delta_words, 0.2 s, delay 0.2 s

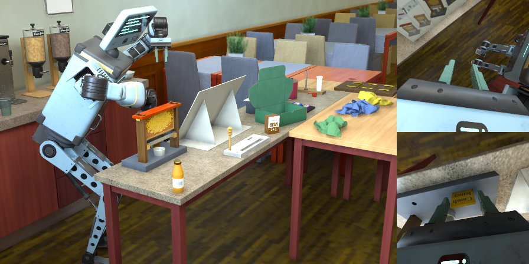R -203 737 2158, 18 98 -12, 56 0 83, 65. L -206 452 2686, 4 91 -42, -99 -1 -10, 38. Base. Camera 791, 0 31 95, 100 1 0

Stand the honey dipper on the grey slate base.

R left 1 up 5 away 1 tipaway 0 open 3 L right 0 B500500500
